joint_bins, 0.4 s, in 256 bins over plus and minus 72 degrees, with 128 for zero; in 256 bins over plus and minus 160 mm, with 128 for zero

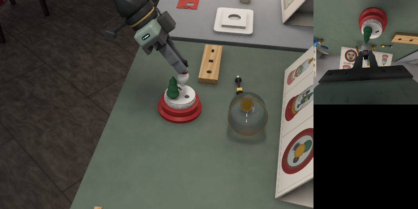R joints -89 62 -66 107 59 22 -7, 547 320 138, 64 -11 -76, -5 98 -18, 18. Torso joints 510. Camera 643 -350 633, -17 72 -67, 98 20 -2

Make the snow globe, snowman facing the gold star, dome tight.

157 107 169 132 147 95 101 1 128
